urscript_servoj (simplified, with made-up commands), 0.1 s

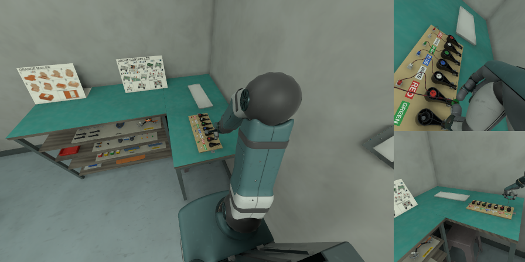R joints 14 16 135 -6 5, 494 -90 97, -2 6 -100, 95 -31 -3, 4, tips 18 31 106, 19 56 108, 7 45 65. Torso joints 618. Base. Head -14 49. Camera 14 154 746, 64 -16 -75, -25 -97 0
servoj([0.2445, 0.2735, 2.3520, -0.0977, 0.0832])
rq_move(245)
set_thumb([0.018, 0.031, 0.106])
set_index([0.019, 0.056, 0.108])
set_middle([0.007, 0.045, 0.065])
set_torso([0.618])
set_base([0.000, 0.000, 0.0000])
set_head([-0.2513, 0.8552])

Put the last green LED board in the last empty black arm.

servoj([0.2254, 0.3299, 2.4029, -0.1975, 0.1027])
rq_move(255)
set_thumb([0.018, 0.033, 0.105])
set_index([0.020, 0.052, 0.106])
set_base([0.000, 0.000, -0.0004])
